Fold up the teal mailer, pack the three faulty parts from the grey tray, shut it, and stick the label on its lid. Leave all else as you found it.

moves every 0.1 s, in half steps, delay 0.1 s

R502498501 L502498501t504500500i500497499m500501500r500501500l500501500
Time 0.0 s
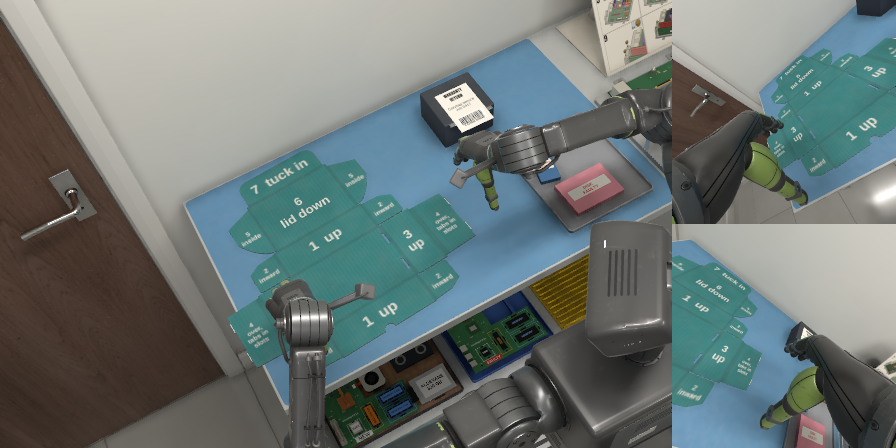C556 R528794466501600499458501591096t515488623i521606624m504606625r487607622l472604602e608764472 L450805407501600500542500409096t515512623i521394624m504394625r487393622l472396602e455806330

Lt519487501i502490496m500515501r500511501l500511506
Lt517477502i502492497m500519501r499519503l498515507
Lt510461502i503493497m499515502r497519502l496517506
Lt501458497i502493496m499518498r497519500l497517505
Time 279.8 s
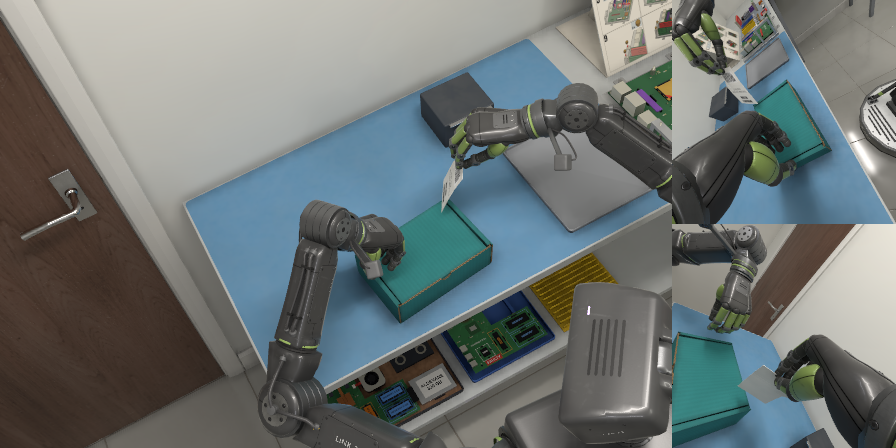C556 R522789471453588503412453503000t515541624i521553625m505552624r488548621l473550610e624796443 L484807433489599492419486444021t515471624i521435625m504436625r488435622l473433609e445797367

R481500445499466502500
R482502466497466509500
R483504483495468515500
R481506489494468517500
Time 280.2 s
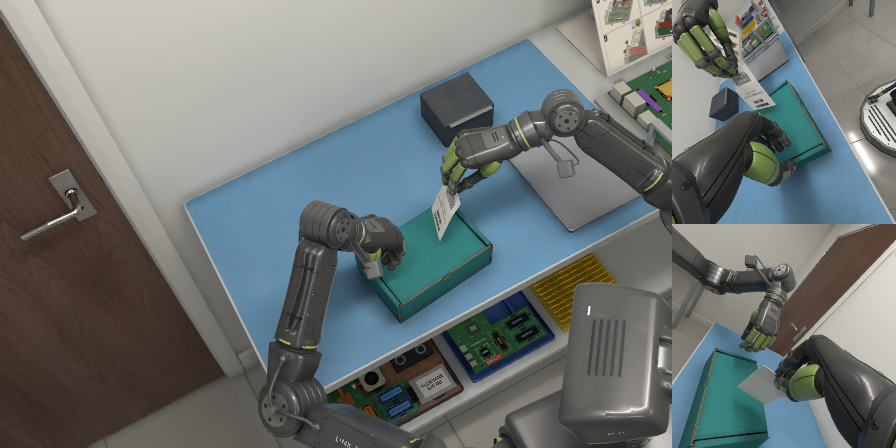C556 R518789460452587491414451483000t515541624i521553625m505552624r488548621l473550610e617799443 L484807433489599492419486444021t515471624i521435625m504436625r488435622l473433609e445797367

R481506489493470519500
R481508487491474520500
R481512487489480524500e470526489
R483514488486488527500
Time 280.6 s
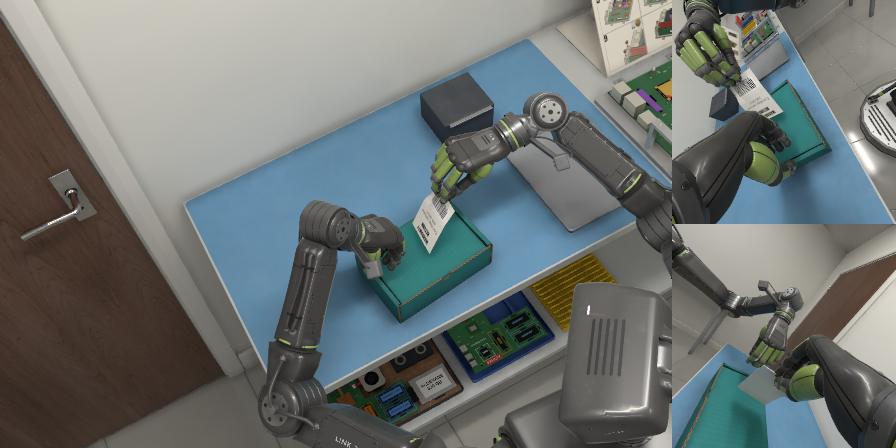C556 R513791457444578473430437467000t515541624i521553625m505552624r488548621l473550610e608804442 L484807433489599492419486444021t515471624i521435625m504436625r488435622l473433609e445797367

R483518488483492530500
R481518487482492532500
R484514490487494525500
R494506494493498513500
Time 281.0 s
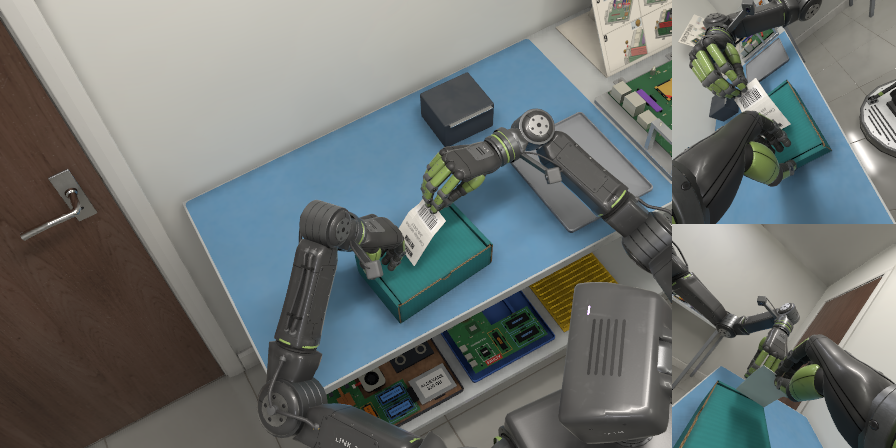C556 R508794454431559459449420470000t515541624i521553625m505552624r488548621l473550610e603814437 L484807433489599492419486444021t515471624i521435625m504436625r488435622l473433609e445797367

hold
hold
hold
hold
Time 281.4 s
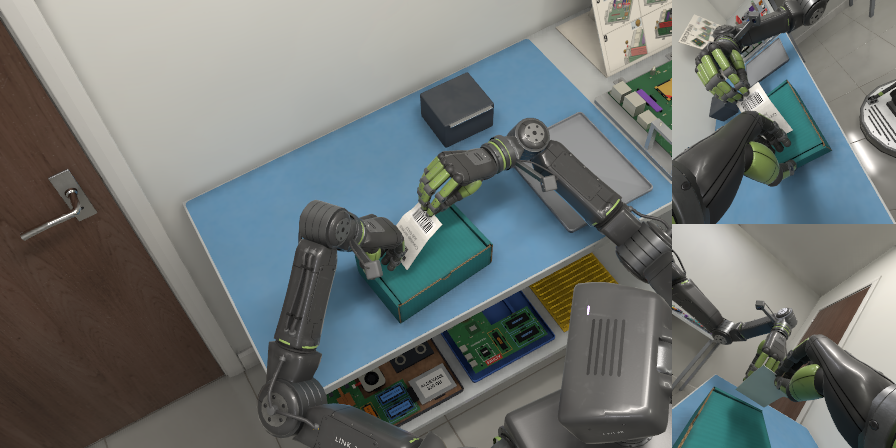C556 R507795453428554457453416472000t515541624i521553625m505552624r488548621l473550610e601816436 L484807433489599492419486444021t515471624i521435625m504436625r488435622l473433609e445797367

hold
R501498496e512488508
Re522476516
Re524472517
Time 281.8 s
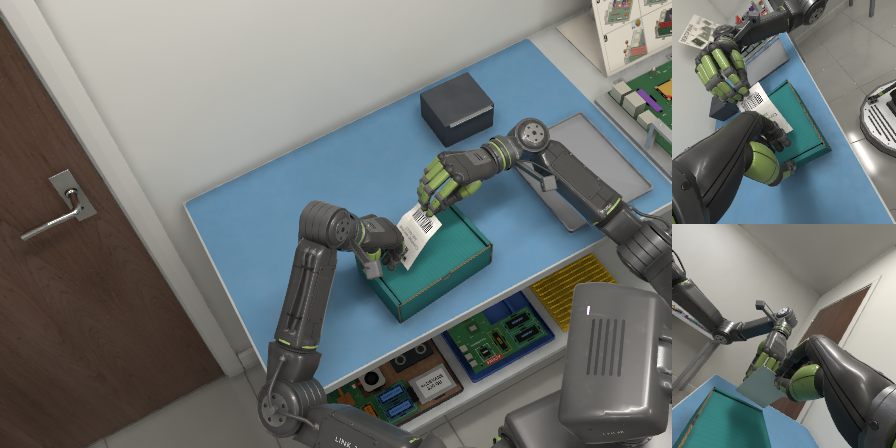C556 R506795453428554457453416472000t515541624i521553625m505552624r488548621l473550610e602815437 L484807433489599492419486444021t515471624i521435625m504436625r488435622l473433609e445797367

Re522470516
Re520470516
Re517474512
hold
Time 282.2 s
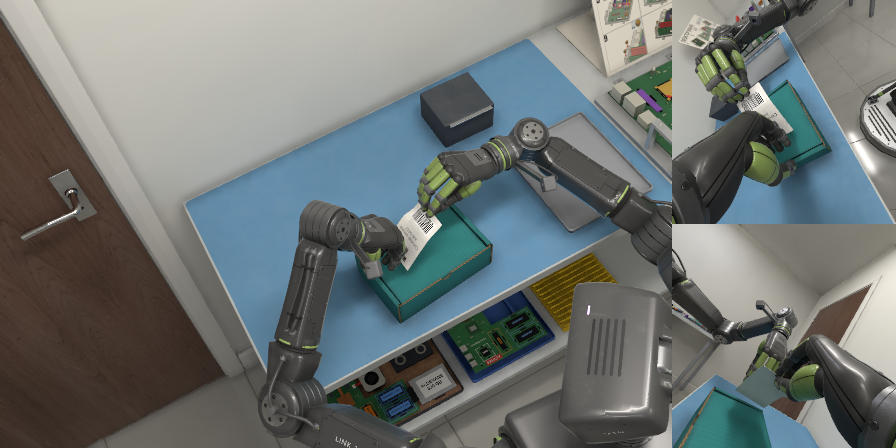C556 R507795453428554457453416472000t515541624i521553625m505552624r488548621l473550610e608809440 L484807433489599492419486444021t515471624i521435625m504436625r488435622l473433609e445797367

hold
hold
R501514498 L518508510
R499530497e486524491 L531516521
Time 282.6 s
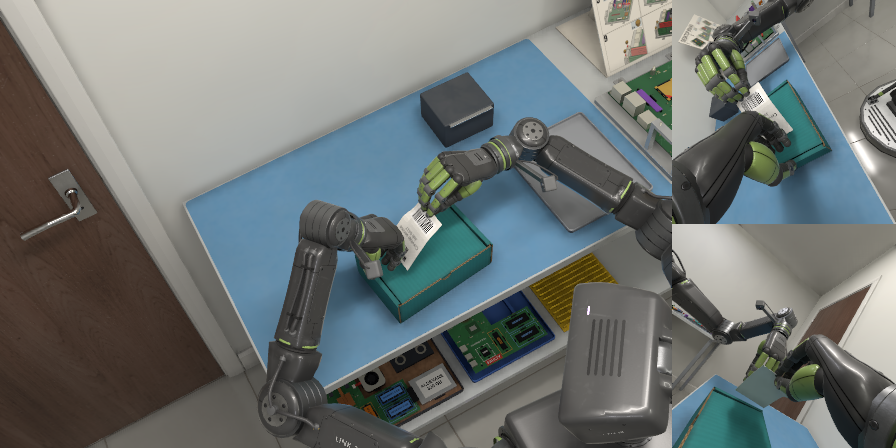C556 R507795453428554457453416473000t515541624i521553625m505552624r488548621l473550610e609807441 L484807433489599492419486443021t515471624i521435625m504436625r488435622l473433609e445797367

R504536499e489530488 L522512516
R509534503e496520492 L509502505
R515532505
R518530509 L501498496
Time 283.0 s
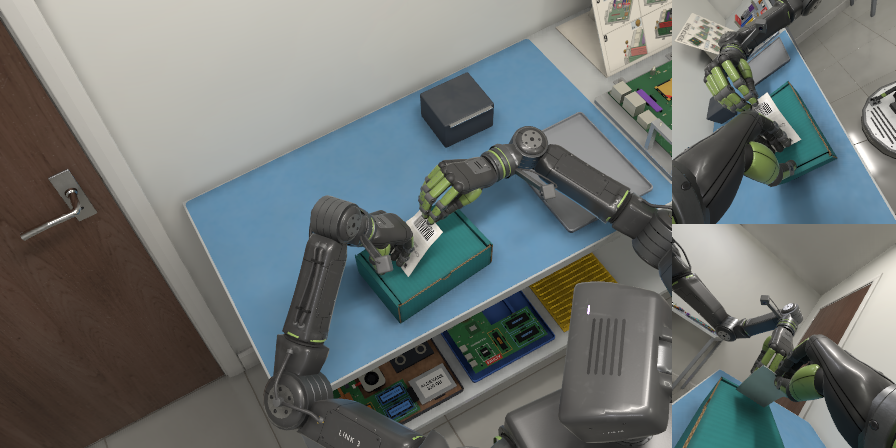C556 R507801453428554457453416473000t515541624i521553625m505552624r488548621l473550610e608812439 L488810437489599492419486444021t515471624i521435625m504436625r488435622l473433609e448798370

R518528509
R518530509 L504500499
R516530508 L514510507
R514532507 L526520516
